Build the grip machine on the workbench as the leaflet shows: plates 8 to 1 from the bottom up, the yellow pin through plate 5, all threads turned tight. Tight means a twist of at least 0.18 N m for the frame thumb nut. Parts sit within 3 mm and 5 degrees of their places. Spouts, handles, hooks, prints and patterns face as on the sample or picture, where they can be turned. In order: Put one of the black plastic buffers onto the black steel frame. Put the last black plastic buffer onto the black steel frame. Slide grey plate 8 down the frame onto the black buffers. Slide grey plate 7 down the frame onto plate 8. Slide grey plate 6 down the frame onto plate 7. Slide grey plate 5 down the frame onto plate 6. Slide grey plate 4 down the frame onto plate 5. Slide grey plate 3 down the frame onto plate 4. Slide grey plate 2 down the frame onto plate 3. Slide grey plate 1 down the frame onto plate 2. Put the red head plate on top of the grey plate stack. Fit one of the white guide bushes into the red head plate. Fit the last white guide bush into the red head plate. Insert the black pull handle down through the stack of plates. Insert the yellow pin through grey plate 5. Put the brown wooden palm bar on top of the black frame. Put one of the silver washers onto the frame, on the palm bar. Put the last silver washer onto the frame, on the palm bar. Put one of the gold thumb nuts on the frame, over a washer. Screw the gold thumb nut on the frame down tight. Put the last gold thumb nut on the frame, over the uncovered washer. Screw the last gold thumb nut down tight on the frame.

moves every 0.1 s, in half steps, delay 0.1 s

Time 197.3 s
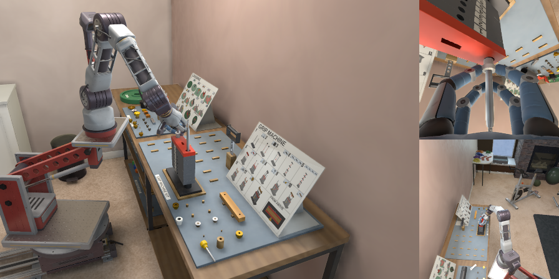C526 R473636552529576559411499546019t518482646i518517646m482505647r482495647e402535573

hold
R500492500
R500486500
hold
hold
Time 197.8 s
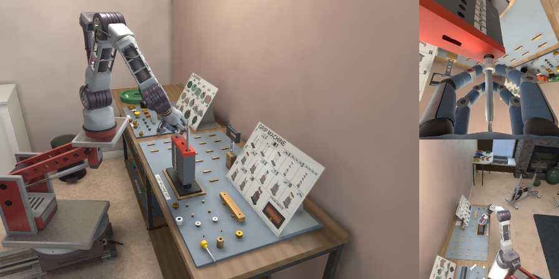C526 R473635552529576558411499546019t518482646i518517646m482505647r482495647e402535573

hold
R500502500497500503500
R501506498495500509500
R501510498
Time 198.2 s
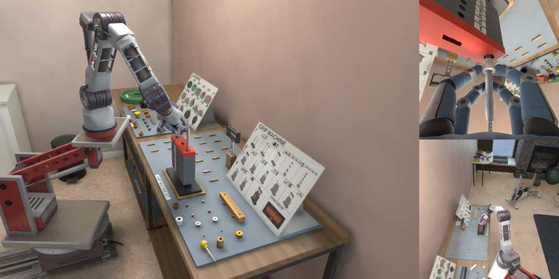C526 R473635552528577557411499546019t518482646i518517646m482505647r482495647e402535574

R500514500t500512496i500483494m500480490r500519490
R498510499t500504499i500494498m500493497r500507497
Rt500499500i500501500m500501500r500499500
hold
